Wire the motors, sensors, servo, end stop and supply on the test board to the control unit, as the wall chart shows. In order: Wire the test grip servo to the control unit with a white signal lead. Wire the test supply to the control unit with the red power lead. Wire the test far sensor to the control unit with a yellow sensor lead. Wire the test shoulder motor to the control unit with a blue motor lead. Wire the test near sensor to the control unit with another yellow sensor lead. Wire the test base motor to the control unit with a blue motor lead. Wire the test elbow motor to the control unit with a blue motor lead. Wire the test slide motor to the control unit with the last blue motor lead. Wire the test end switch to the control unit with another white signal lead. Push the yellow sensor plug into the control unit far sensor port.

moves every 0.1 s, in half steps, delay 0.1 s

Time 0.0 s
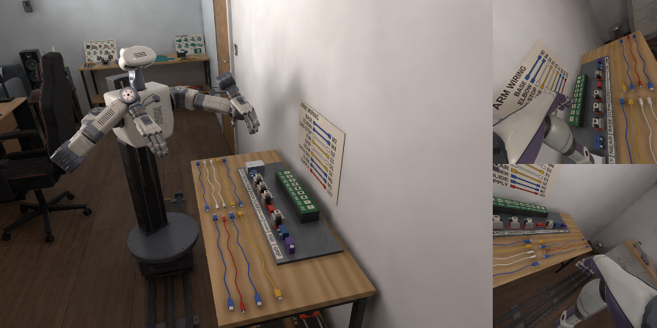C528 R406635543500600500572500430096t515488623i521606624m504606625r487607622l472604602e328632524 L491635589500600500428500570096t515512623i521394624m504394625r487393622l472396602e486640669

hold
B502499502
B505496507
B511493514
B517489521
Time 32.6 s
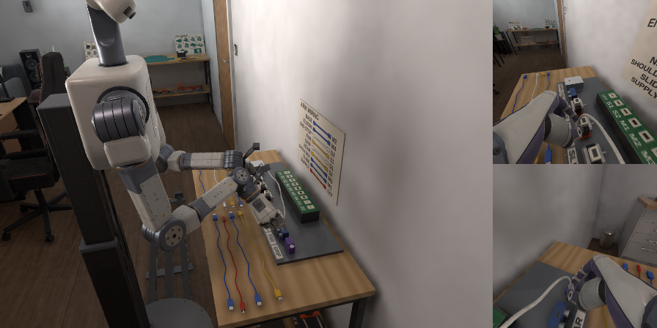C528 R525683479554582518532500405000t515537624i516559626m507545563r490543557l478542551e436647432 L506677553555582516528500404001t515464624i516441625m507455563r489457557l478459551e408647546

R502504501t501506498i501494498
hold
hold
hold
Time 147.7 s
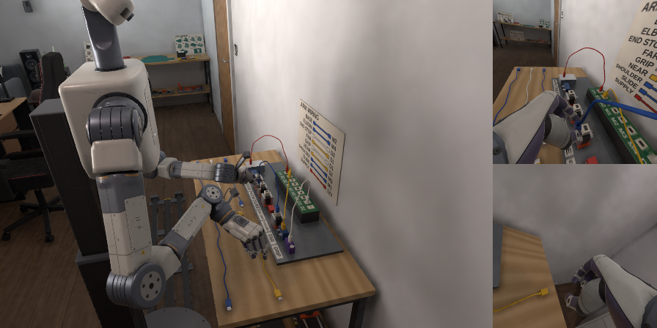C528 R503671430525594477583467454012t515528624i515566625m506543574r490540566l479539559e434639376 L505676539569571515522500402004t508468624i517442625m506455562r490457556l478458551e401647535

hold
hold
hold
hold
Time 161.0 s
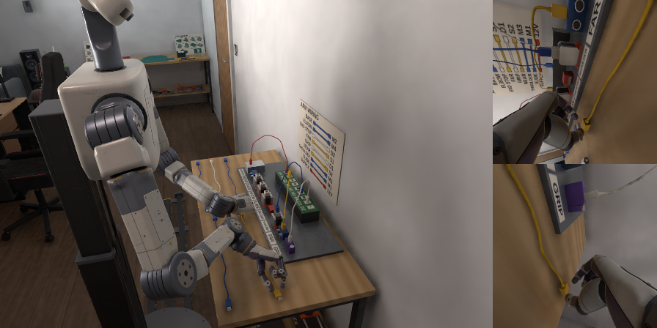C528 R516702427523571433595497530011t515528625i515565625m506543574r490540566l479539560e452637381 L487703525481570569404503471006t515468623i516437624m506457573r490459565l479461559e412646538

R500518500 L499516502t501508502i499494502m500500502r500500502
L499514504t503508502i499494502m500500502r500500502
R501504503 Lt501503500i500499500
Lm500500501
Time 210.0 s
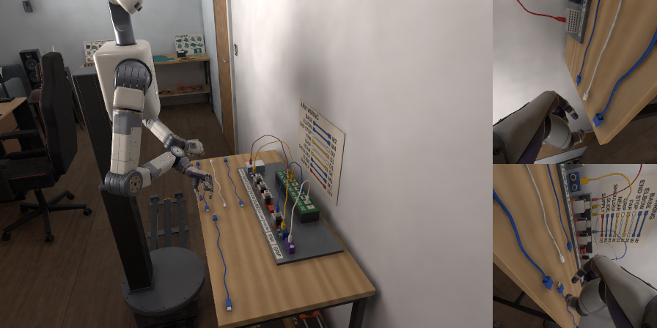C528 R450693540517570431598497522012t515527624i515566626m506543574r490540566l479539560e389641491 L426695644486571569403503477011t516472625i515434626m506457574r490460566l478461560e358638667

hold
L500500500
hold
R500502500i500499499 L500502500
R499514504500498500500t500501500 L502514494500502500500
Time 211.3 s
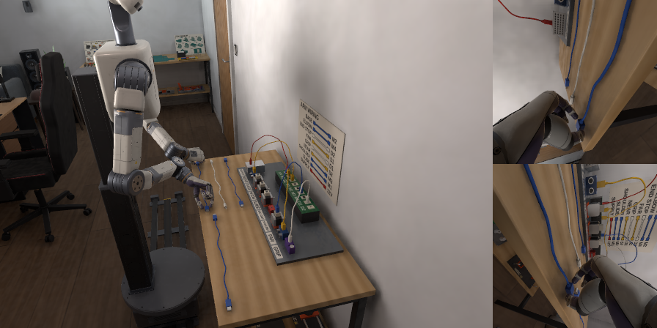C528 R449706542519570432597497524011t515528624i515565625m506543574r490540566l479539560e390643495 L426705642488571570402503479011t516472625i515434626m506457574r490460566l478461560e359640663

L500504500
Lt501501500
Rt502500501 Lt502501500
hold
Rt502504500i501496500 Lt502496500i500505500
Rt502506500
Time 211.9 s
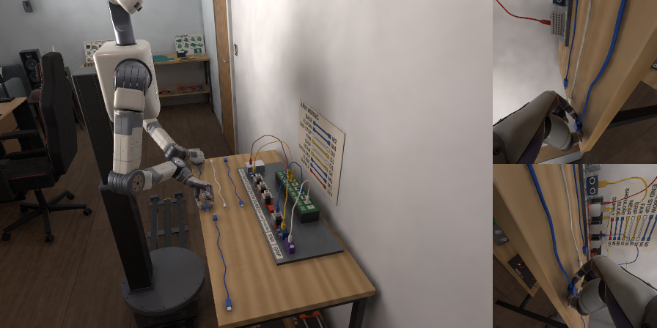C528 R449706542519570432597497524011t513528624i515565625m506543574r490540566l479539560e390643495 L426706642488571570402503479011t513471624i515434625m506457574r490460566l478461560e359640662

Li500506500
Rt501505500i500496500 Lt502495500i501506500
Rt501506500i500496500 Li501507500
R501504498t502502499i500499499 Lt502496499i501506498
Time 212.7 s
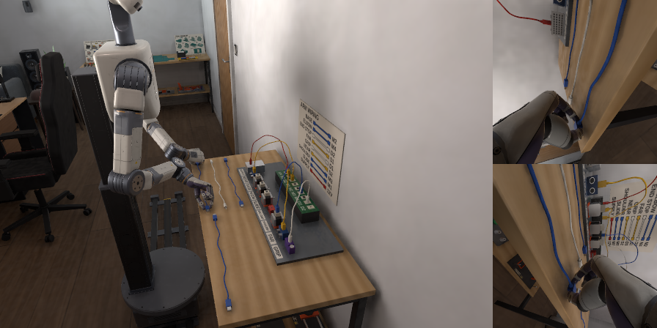C528 R449706542520570432597497524003t514535624i515562625m506544573r490540565l479539558e390643495 L427706642488571570402504479004t514467624i516441626m506457572r490460564l479461558e359640663

R497494501t504523491i504477491m500500497r500500497 L499492497t504476491m500500497r500500497l501500498e505498506
R496482505m500500497r500500497l501501498 L499480496m500500497l501500498
R499460510502500501500t503520492i503480492m500500497r500500497l500500498 L503462490t504479492i504521491m500500497r500499497l500500498
R500446513503502499500t502513496i502487496m500500497r500500497l500500498 L507448485498498499500t502486496i502514495m500500497l500500498
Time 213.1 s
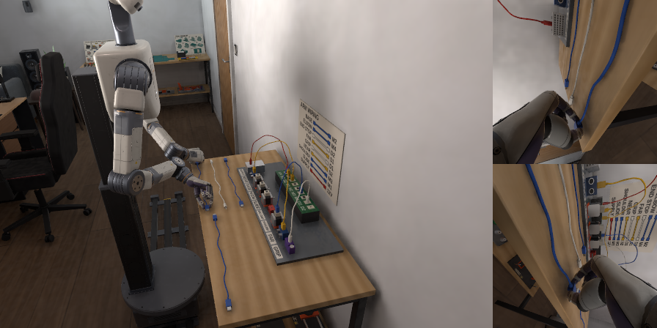C528 R449705542519570432597497524002t514535624i515561625m506544569r490540561l479540555e389643495 L426705641488571570402504479004t514467624i516442625m506456569r490460561l479461555e360640663

R511438512511508493500t502510497i502490497m500500497l500500498e501498496 L517440484492490491500t502489497i502511496m500500497r500499497l500500498
R522442509518516489500m500500497r500501498l500501498e504500499 L528440486487484481500i501512496m500500497l500499498
R532452504526520485500m500500497 L534452492484480476500r500499498
R537464501528522484500m500501498r500501498l500501499 L535464494483478474500m500499498l500499499
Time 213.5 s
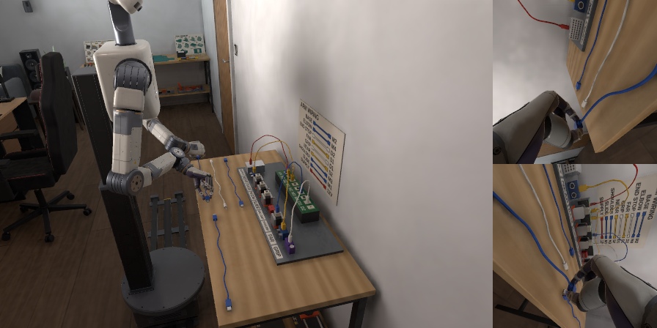C528 R451694545519574436598492519003t514535624i516561625m506544565r490540558l479540552e389642494 L429694638488575565404508474004t514468624i516441626m507456565r490459558l479460553e360640663

R536470499528524484500 L537470497484476472500
R536472499526524483500 L535474496484476472500m500499499r500499499l500499499
R534474498527524481500m500500499r499502499 L534474498482478471500
R536472499527524481500 L534474498482478471500
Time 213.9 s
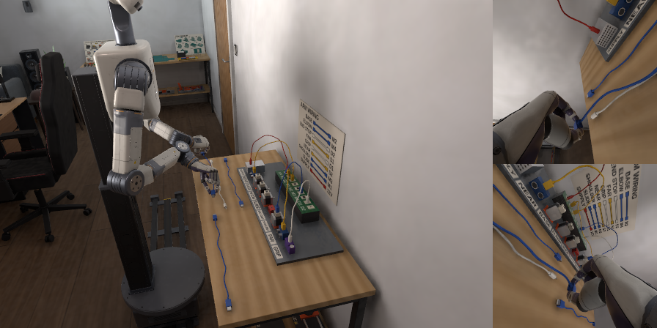C528 R458688545518584448598479500004t514535624i516561625m506545563r491541556l478541551e389643495 L437688637493583555412521457005t514468624i516441626m507455563r490458556l478459552e361642660

R534474498529522482500 L535472496481478473500e511508485
R535474496528522484500 L533472496483476474500e514508483
R535474496528522484500 L535472496481476473500
R536472499528524484500 L535474496482476471500
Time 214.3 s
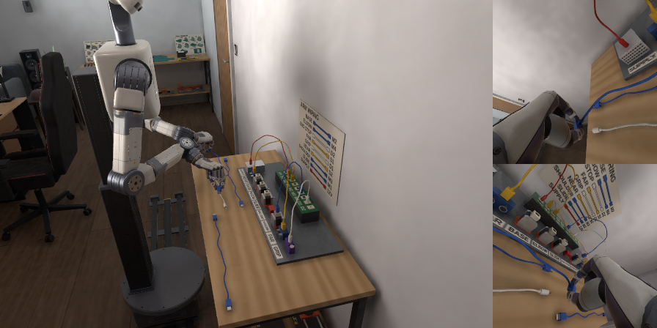C528 R465683545521590462593469480004t514535624i516561625m506545562r490543556l478541551e389643496 L444683636502590543425530441005t514468624i516441626m507455563r490457556l478458551e362643657

R534476498529524482500 L533478496482478471500
R532480499527524481500 L531482495484478472500
R530486499526522483500e505504512 L531486495483478474500
R529490501528522484500e504504514 L529488494481476473500
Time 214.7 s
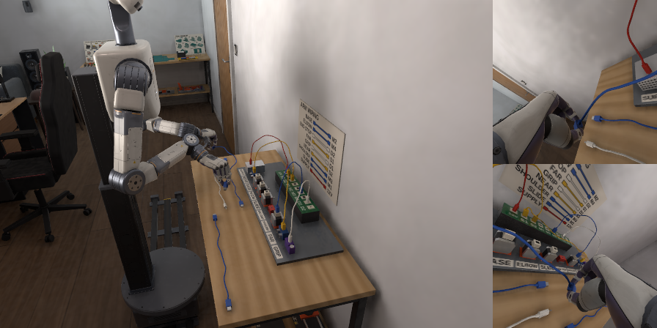C528 R472678546527593476584465459004t514535624i516561625m506545562r490543556l478541551e389644499 L451678635514593533442535426005t514468624i516441626m507455563r490457556l478458551e364645652

R527492500528524484500e502504515 L527492494481478473500
R527494502529524482500e498506520 L528496492482478471500
R527496502529524482500e500506519 L528496492482478471500
R525498501528522484500e510504509 L527496494481476473500
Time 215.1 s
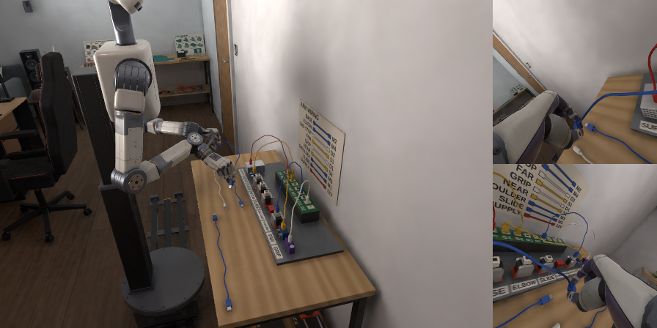C528 R478676546535593489572466440004t514535624i516561625m506545562r490543556l478541551e389645502 L457676633527593524461534414005t514468624i516441626m507455563r490457556l478458551e365646646

R527496502528522484500e520502502 L528496492483476474500
R527496502528524484500e520502504 L528496492483476474500
R527496502528524484500e522504505 L528496490482478471500
R525498501528524484500e522504503 L528496492482478471500
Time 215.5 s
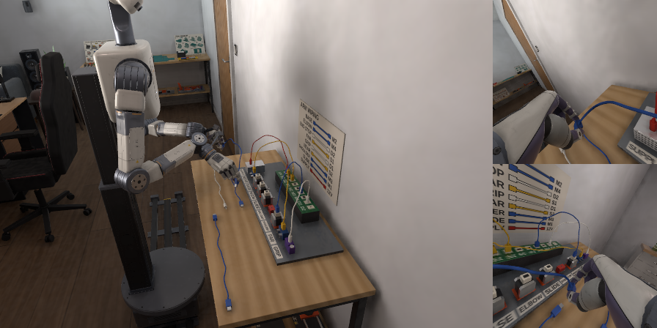C528 R483675547545589501558472423004t514535624i516561625m506545562r490543556l478541551e392645504 L463676631541589519482528406005t514468624i516441626m507455563r490457556l478458551e367647640

R524498503528522484500e519504506 L527498494481478473500
R526496504528522484500e521502507 L528498492481476473500
R526496504528524484500e524502505 L528498492481476473500
R527498502528524484500e521502507 L528498490481478473500
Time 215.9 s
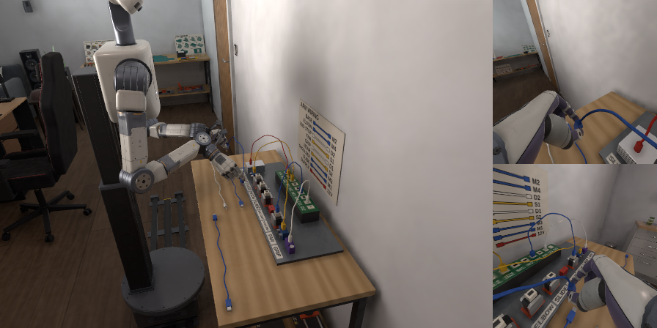C528 R489675548556583510542483411004t514535624i516561625m506545562r490543556l478541551e396646505 L469675630554582515501517402005t514468624i516441626m507455563r490457556l478458551e370648634

R524498503526522485500e521502507 L526496491483480474500
R522498505523518486500e523502501 L521498492486480477500
R516498503516514488500e519500500 L516498495488486484500
R510500501511510493500 L512500495493492489500
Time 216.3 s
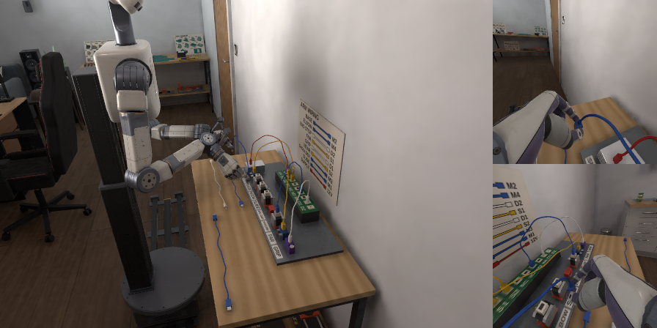C528 R494674549566574515526496404004t514535624i516561625m506545562r490543556l478541551e400646506 L475674628566573515518504402005t514468624i516441626m507455563r490457556l478458551e373648629

hold
L500500500499498497500
hold
L500500500
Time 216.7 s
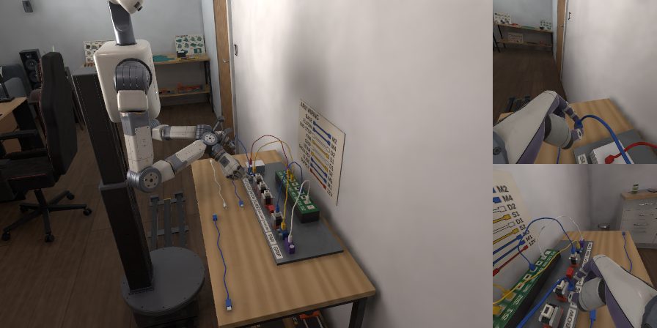C528 R496674549569571515522500402004t514535624i516561625m506545562r490543556l478541551e401646506 L477674627569571515522500402005t514468624i516441626m507455563r490457556l478458551e373648627

hold
B500497500
B500487500
B500473500
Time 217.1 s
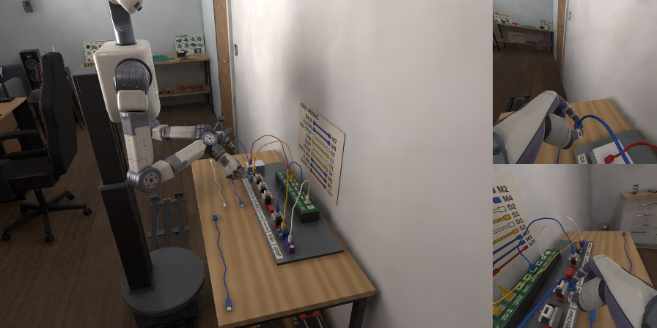C528 R496673549569571515522499402004t514535624i516561625m506545562r490543556l478541551e401646506 L477674627569571515522499402005t514468624i516441626m507455563r490457556l478458551e374648627

B500459500
B500450500
B500443500
B501440500
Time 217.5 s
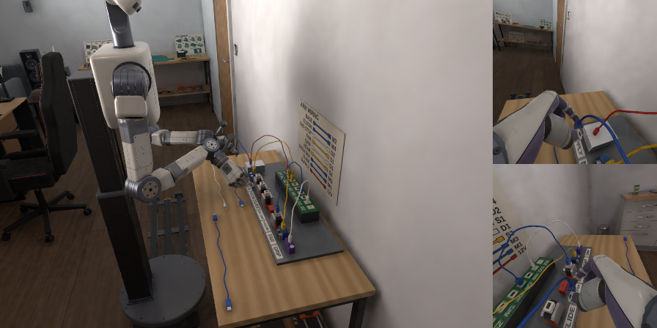C528 R500674530569571515522499402004t514535624i516561625m506545562r490543556l478541551e405646490 L481674608569571515522500402005t514468624i516441626m507455563r490457556l478458551e377648611

B501441500
B500445500
B500454500
B500465500
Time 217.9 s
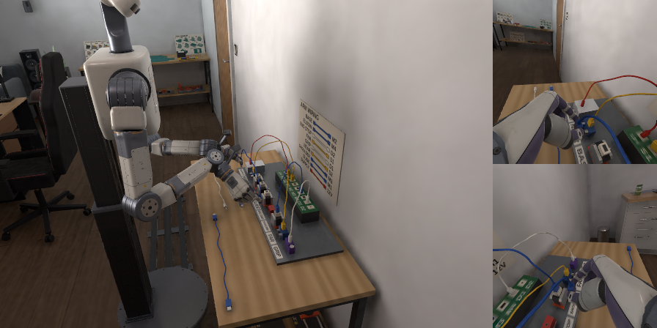C528 R506674505569571515522500402004t514535624i516561625m506545562r490543556l478541551e411646465 L487674583569571516522500402005t514468624i516441626m507455563r490457556l478458551e383648586

B500477500
R498498508500500500500
hold
hold
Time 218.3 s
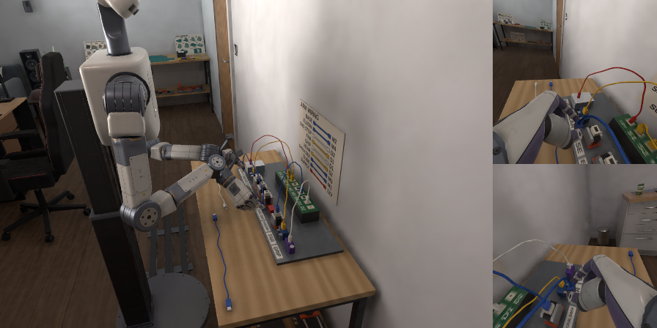C528 R507674497569571516522500402004t514535624i516561625m506545562r490543556l478541551e413646454 L488674575569571516522500402005t514468624i516441626m507455563r490457556l478458551e385648575

hold
hold
hold
hold
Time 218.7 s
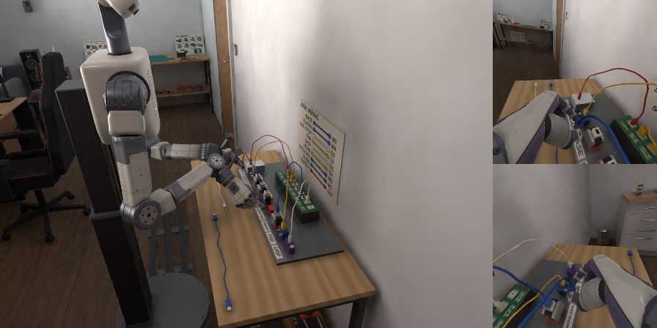C528 R507674498569571516522500402004t514535624i516561625m506545562r490543556l478541551e413646455 L488674576569571515522500402005t514468624i516441626m507455563r490457556l478458551e385648576

hold
hold
R507502504 L518498503
R514506509 L540500506
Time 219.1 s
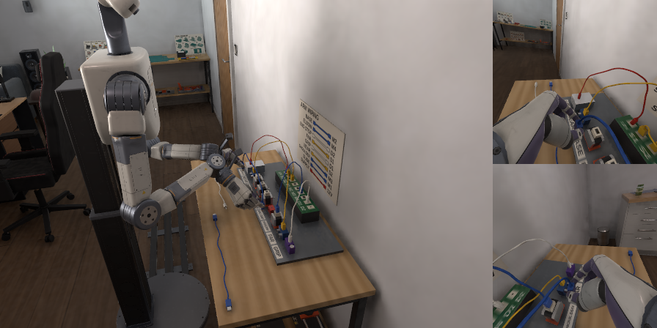C528 R507674498569571516522500402004t514535624i516561625m506545562r490543556l478541551e413646455 L488674576569571515522500402005t514468624i516441626m507455563r490457556l478458551e385648576

R524510516 L563508511e563500520
R529512522 L571518516e575498528
R528510519 L556524515t502486496
R517506514t502510497i501488496 L529526509t502484495i503515495
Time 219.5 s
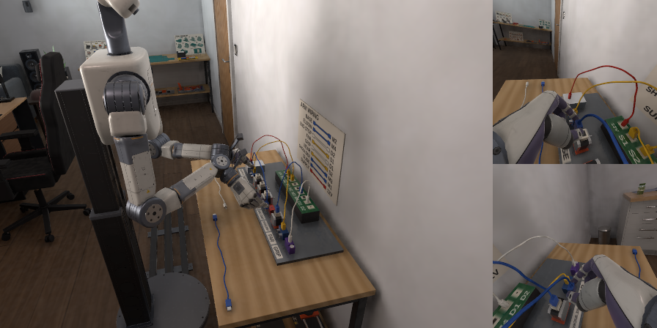C528 R512676501569571516522500402004t514535624i516561625m506545562r490543556l478541551e416647458 L500676579569570516522500402005t514468624i516441626m507455563r490457556l478458551e396648578

R507502504 L508516500t502481494i503517494
Lt502488496i502511496
hold
hold
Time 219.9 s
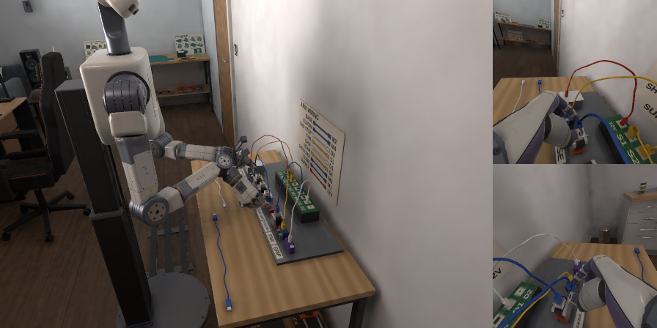C528 R513676502569571516522500402004t514534624i515561625m506545562r490543556l478541551e418647460 L502678579569570516522500402005t513467624i516441626m507455563r490457556l478458551e399647579

hold
L499500502
hold
L497500501
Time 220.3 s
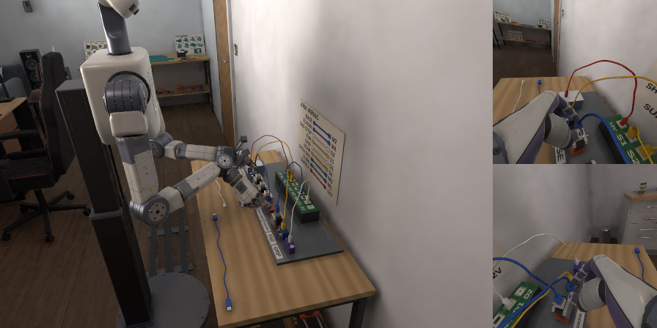C528 R513676502569571516522500402004t514534624i515561625m506545562r490543556l478541551e418647460 L503679579569571515522500402005t514467624i516441626m507455563r490457556l478458551e399647579

L499500502
hold
hold
hold
L508504500497494501500e516498501
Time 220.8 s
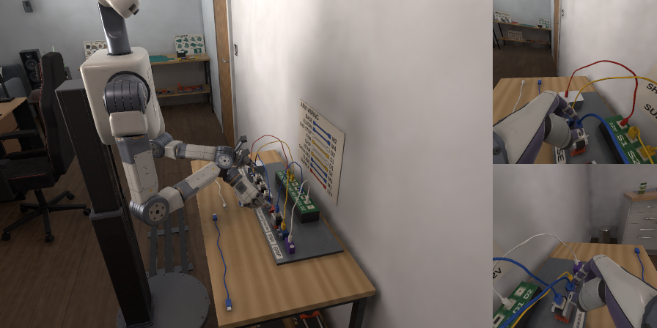C528 R513676502569571516522500402004t514534624i515561625m506545562r490543556l478541551e418647460 L502679580569571515522500402005t514467624i516441626m507455563r490457556l478458551e399647579

L516510501497490501500e529496501
L518514502498492499500e531496501
L514514502498494499500e524496505
L506512502e513498506
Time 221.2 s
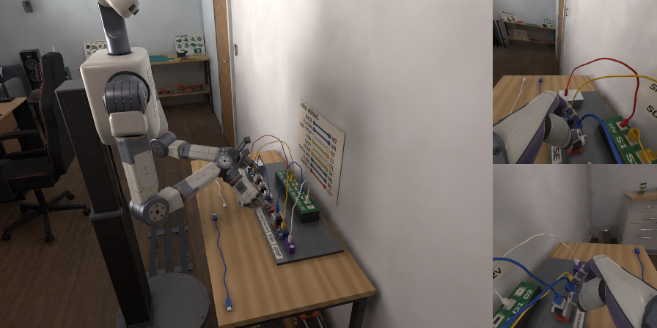C528 R514676502569571516522500402004t514534624i515561625m506545562r490543556l478541551e418647460 L505681580568571518527498404005t514467624i516441626m507455563r490457556l478458551e403647579

L502508501
L498508499
L498508499t503488497
R500500500 L500508500
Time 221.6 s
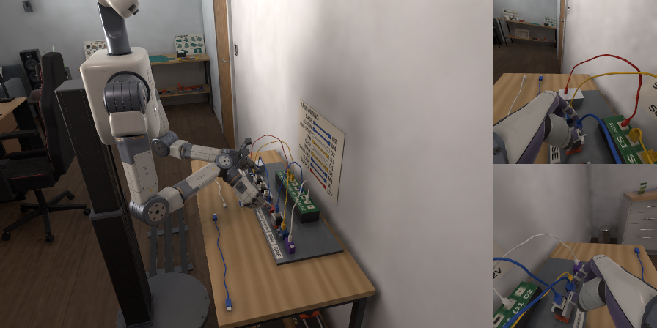C528 R513676502569571516522500402004t514534624i515561625m506545562r490543556l478541551e418647460 L506682580568571518528498404005t514467624i516441626m507455563r490457556l478458551e405647580

L500508500
L500506500
Lt502486496i501512496
Lt502484495i501515495
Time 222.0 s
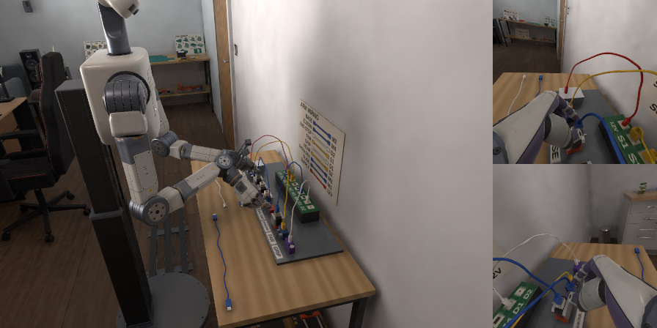C528 R513676502569571516522500402004t514534624i515561625m506545562r490543556l478541551e418647460 L505683580568571518528498404005t515468624i516441626m507455563r490457556l478458551e405647580

Lt502482494i502517494
Lt503479493i504520493
Lt503477491i504522491
L500506500t504470487i505529486
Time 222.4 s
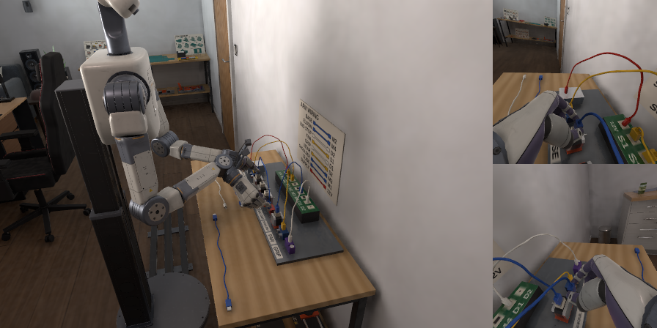C528 R513676502569571516522500402004t514534624i515561625m506545562r490543556l478541551e418647460 L505683580568571518528498404004t515467624i518441626m507455563r490457556l478458551e405647580

L500510500t504470486i504530485
L500516500
L500518500t504470487
Rt501511497 L500518500
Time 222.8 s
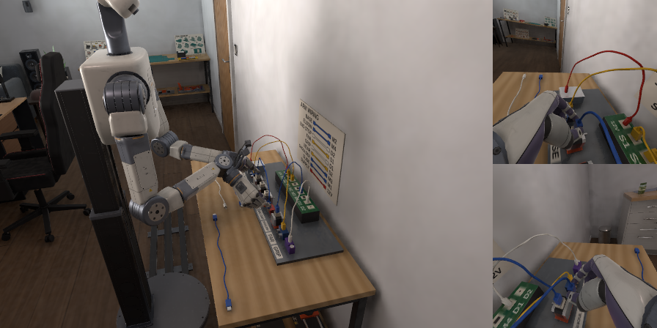C528 R513676502569571516522500402004t514534624i515561625m506545562r490543556l478541551e418647460 L505685580568571518528498404003t516466624i516441626m507455563r490457556l478458551e405647580

L498520499
L498522499
L500520500
L500518500
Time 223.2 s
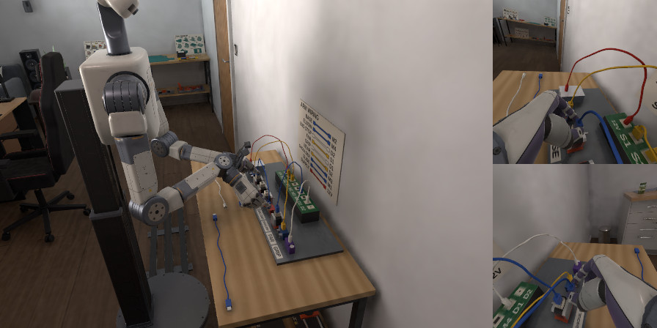C528 R513676502569571516522500402004t513534624i515561625m506545562r490543556l478541551e418647460 L505686580569570518528498404003t516466624i516441626m507455563r490457556l478458551e405647579

hold
hold
L500518500t501470487
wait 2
L500506500t502470487i506531484
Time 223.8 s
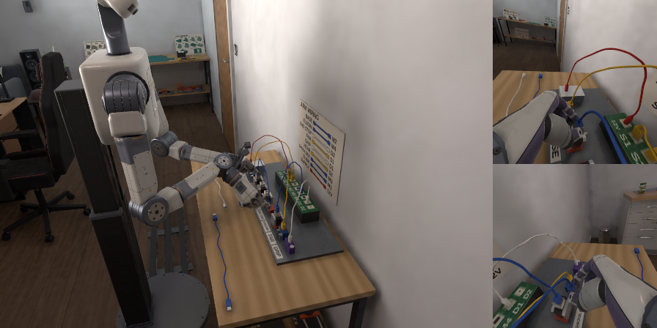C528 R513676502569571516522500402004t513534624i515561625m506545562r490543556l478541551e418647460 L505686580569570519528498404003t516466624i516441626m507455563r490457556l478458551e405647579

L502496501
L502494501
hold
Lt503477491i504524489
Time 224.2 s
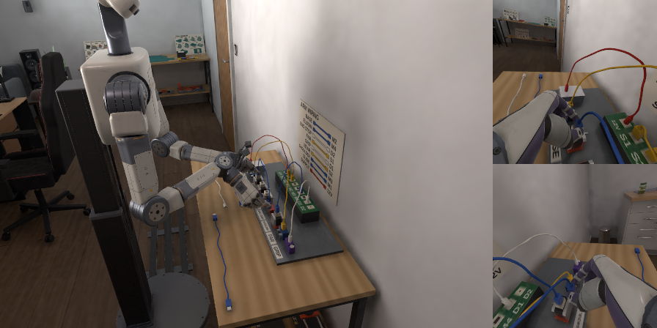C528 R514676502569571516522500402004t513534624i515561625m506545562r490543556l478541551e418647460 L505685580568571518528498404004t515467624i516441626m507455563r490457556l478458551e405647579

Lt502485495i502516494m500500499r500499499l500499499
Lt503483494i503518493
Lt502491498i502510497m500499500l501500500
Lt500499500i501500500m500500501r500501501l500501501
Lt500501500i499498500
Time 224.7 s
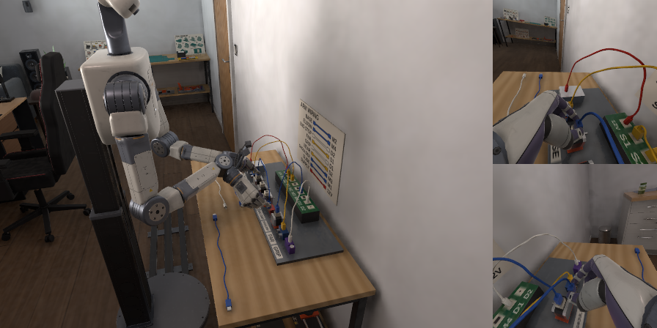C528 R513676502569571516522500402004t513534624i515561625m506545562r490543556l478541551e418647460 L505685580568571518528498404005t515468624i516441626m507455562r490457555l478458550e405647579

Lt500503500i499496500
Lt501505499i499494499m500500502r500501502l500500501
Lm500499504l500500503
Lt500502500m500501504r500501506l501501504
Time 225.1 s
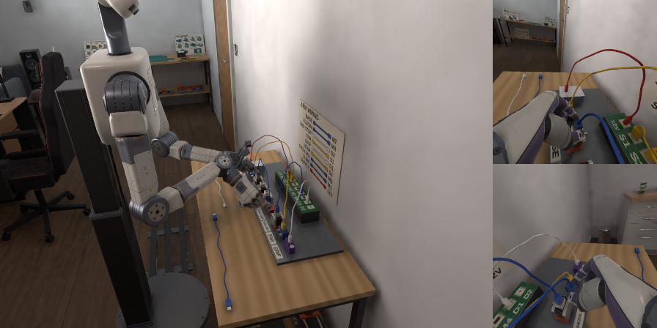C528 R513676502569571516522500402004t513534624i515561625m506545562r490543556l478541551e418647460 L505685580568571518528498404011t515471624i516437626m507455563r490458557l477459551e405647579

Li500499500m500502507r500501504l501502506
L494498498
L485494495t500499500m499499504r500500502l501501503
L476488495m499500502
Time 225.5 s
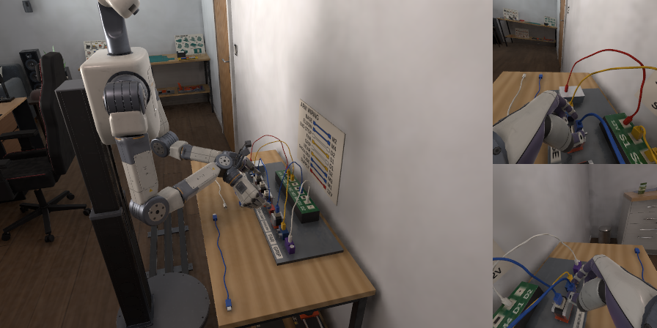C528 R513676502569571516522500402004t513534624i515561625m506545562r490543556l478541551e418647460 L505685580568571518528498404014t515473624i515433625m507457571r490459562l478461558e404647579

L473478494m500500502r500500502l501500501
L461466496503502505500m500500502r500500502l500500501e471504512
L448456500507508511500e461504524
L441458509511514518500m500500501r500500502e458502535
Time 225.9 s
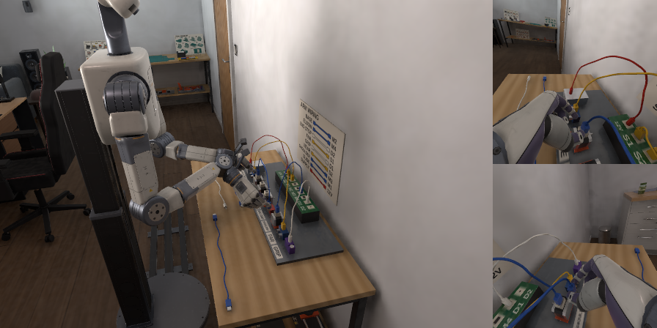C528 R513676502569571516522500402004t513534624i515561625m506545562r490543556l478541551e418647460 L500681579568571518527499404013t515473624i516433625m506457573r490459564l479461559e400647580

L448472518514520523500
L459484525515522526500
L466492527517522526500
L468494528517524526500
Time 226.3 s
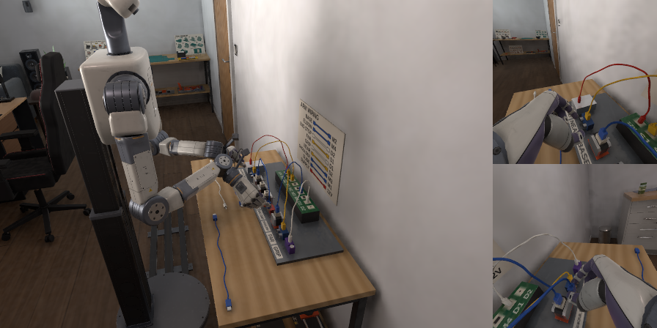C528 R513676502569571516522500402004t513534624i515561625m506545562r490543556l478541551e418647460 L489675582559579517515510402013t515473624i516433625m506457574r491459566l479461560e392648588

L469496526517524526500
L466494527517522526500
L466494527516522528500
L466494527516522528500
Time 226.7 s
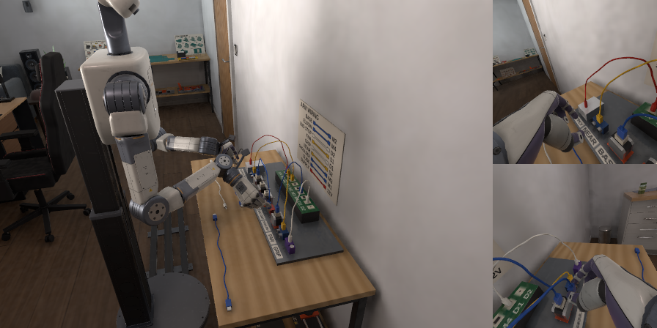C528 R513676502569571516522500402004t513534624i515561625m506545562r490543556l478541551e418647460 L482674587546587518496522403013t515473624i516433625m506457574r490459566l479461560e388646596

L469496526515524526500
L467496525515524526500e486486552
L466496527517524526500e490484553
L469494526517522526500e490482547
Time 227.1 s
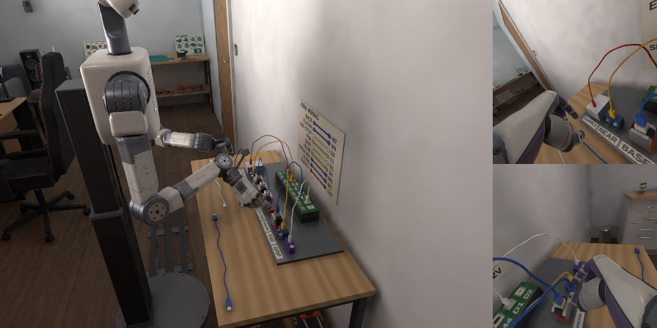C528 R513676502569571516522500402004t513534624i515561625m506545562r490543556l478541551e418647460 L475673592533592521475530408013t515473624i516433625m506457574r490459566l479461560e384644606

L469494526516522528500e488480545
L470496524515522526500
L470498522514520523500
L476498518511516518500
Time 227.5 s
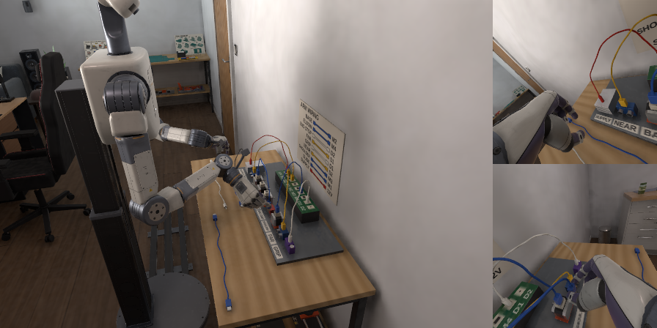C528 R513676502569571516522500402004t513534624i515561625m506545562r490543556l478541551e418647460 L468672598519594528456534417013t515473624i516433625m506457574r490459566l479461560e382640615

L483498514509510513500
L491498508506506508500
hold
L500500500
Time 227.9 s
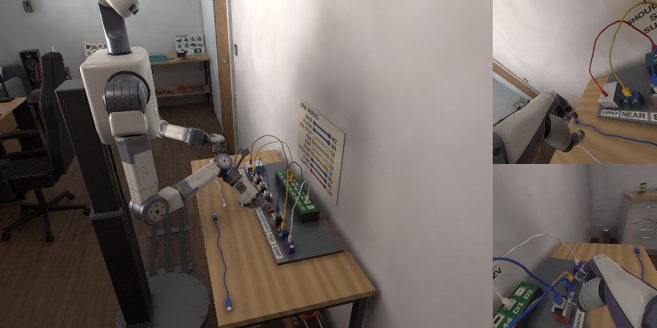C528 R513676502569571516522500402004t513534624i515561625m506545562r490543556l478541551e418647460 L464671601513594532446534423013t515473624i516433625m506457574r490459566l479461560e380638620

hold
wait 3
L503500499
hold
hold
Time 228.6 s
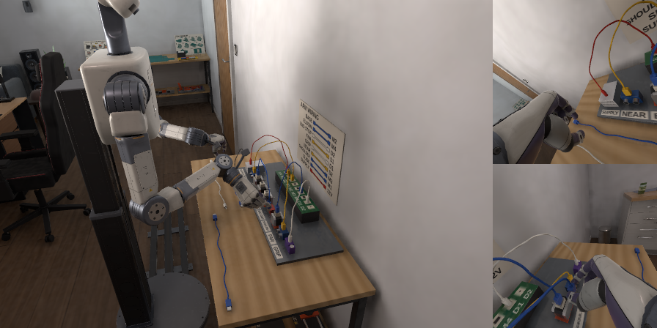C528 R513676502569571516522500402004t513534624i515561625m506545562r490543556l478541551e418647460 L464671601512594532445534423013t515473624i516433625m506457574r490459566l479461560e380638620

hold
B500505500
B500517500
B500532500
B500544500
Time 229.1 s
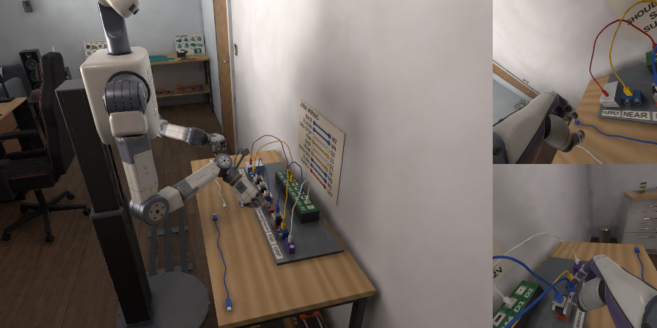C528 R513676504569571516522501402004t513534624i515561625m506545562r490543556l478541551e417647463 L464671602512594533445534424013t515473624i516433625m506457574r490459566l479461560e380638622

L496504511 B499548500
B499542500
B500528500
B500512500
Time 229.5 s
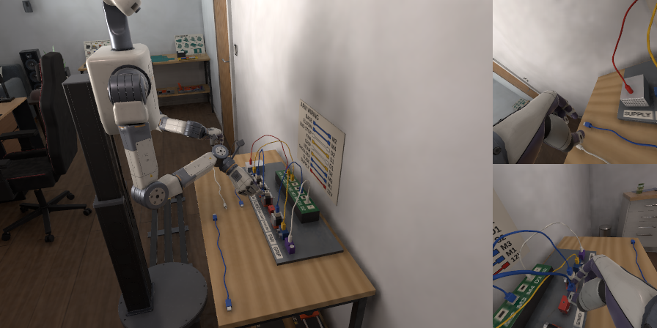C528 R508676525569571515522499402004t513534624i515561625m506545562r490543556l478541551e413647482 L458672624512594532445533423013t515473624i516433625m506457574r490459566l479461560e375638641

hold
hold
hold
hold
